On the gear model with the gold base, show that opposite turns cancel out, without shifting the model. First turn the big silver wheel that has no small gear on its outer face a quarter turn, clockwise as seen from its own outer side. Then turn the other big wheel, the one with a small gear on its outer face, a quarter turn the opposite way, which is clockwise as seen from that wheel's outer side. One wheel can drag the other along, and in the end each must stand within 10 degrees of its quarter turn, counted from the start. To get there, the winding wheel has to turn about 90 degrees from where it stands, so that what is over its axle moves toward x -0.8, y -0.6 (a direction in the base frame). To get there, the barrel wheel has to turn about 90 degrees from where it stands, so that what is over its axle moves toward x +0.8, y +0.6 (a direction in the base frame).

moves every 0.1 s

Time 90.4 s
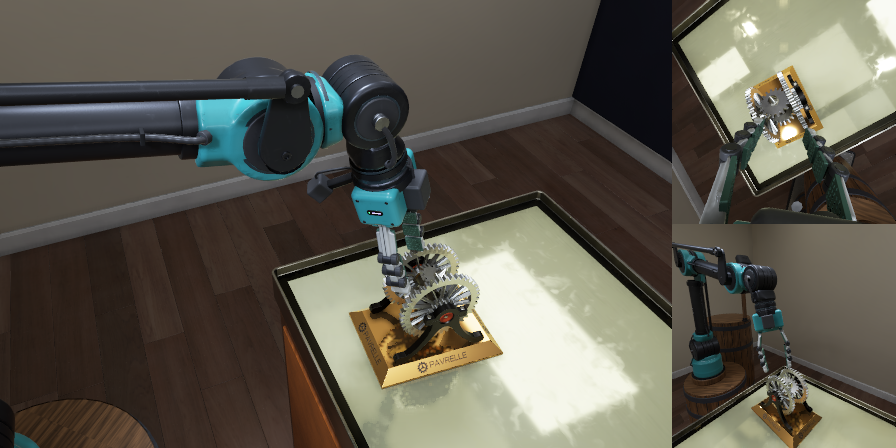C542 R520628380526596512467520408060

R501502499511497502500
R501503500507497501500
R501504501504498500500
R502504501
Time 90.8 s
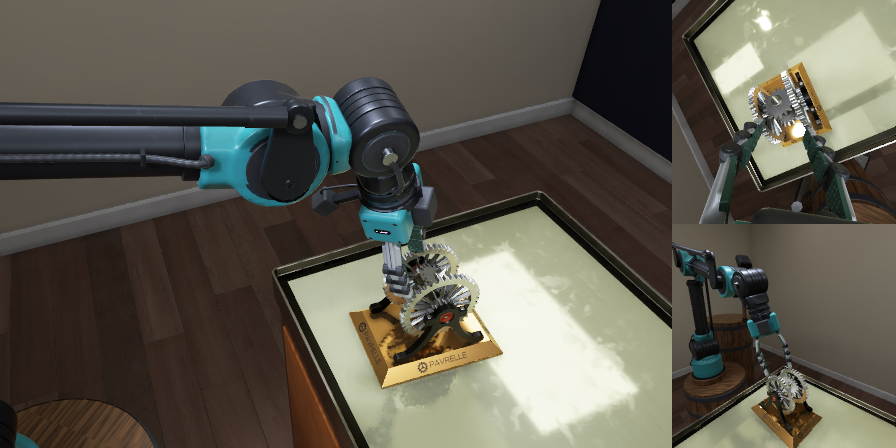C542 R521631381524595522470529409060

R502504501500500500500
R501502500498499501500
R501500500497497501500
R502500501495494500500
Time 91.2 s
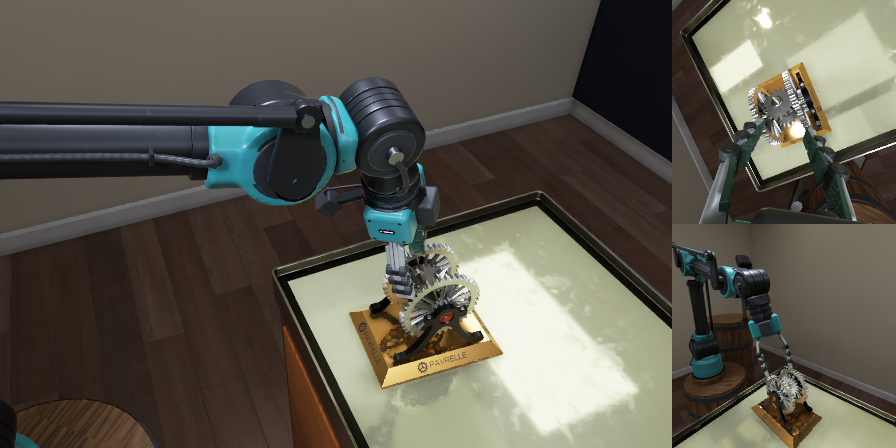C542 R521631381522595520473526407060

R503499501493491500500
R503498501492489501500
R503498502491487501500
R503498502490485500500
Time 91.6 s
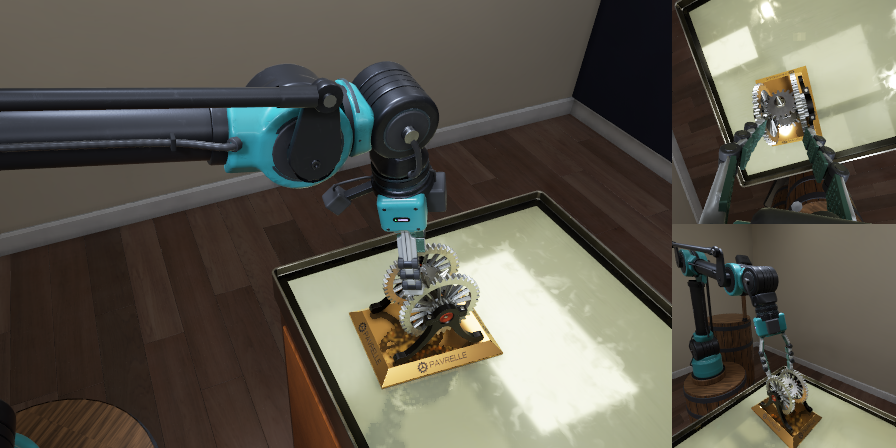C542 R523630381519597513490515402059

R504498502491484499500
R504499502492483499500
R505499502493482499500
R505499502495482499500
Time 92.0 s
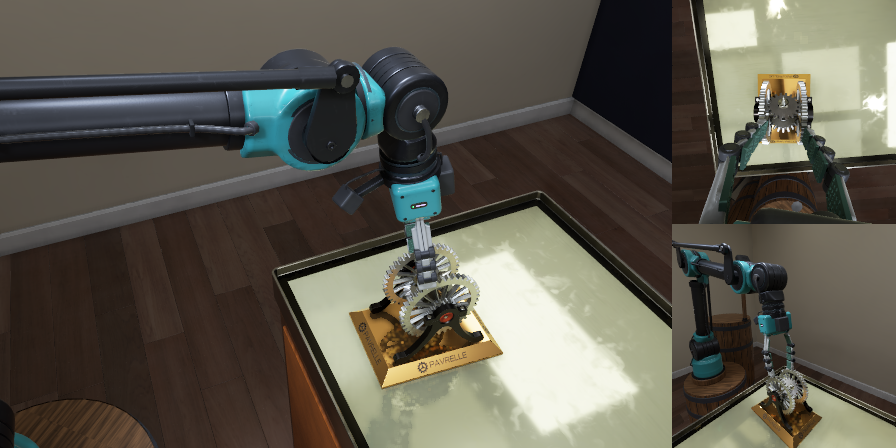C542 R525629382518598507515504401059

R505500502496482498500
R505500502497482498500
R505500503497482499500
R505500503497482499500
